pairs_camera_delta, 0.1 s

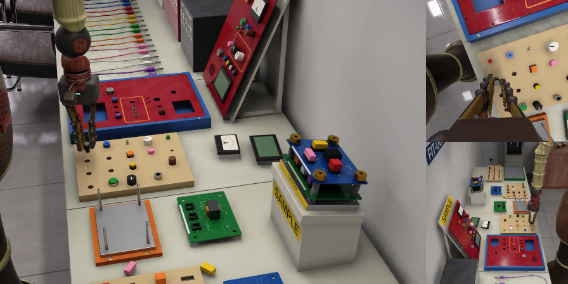R -325 -3 1569, 0 84 54, 100 1 -2, 15. Base. Camera 1744, 1 -84 -54

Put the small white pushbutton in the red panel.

position x=+8 y=-35 z=+22 rotation rx=+0.0 ry=-0.2 rz=+0.2 grip=-15 | base forward=+0 left=+0 turn_left=+0.0
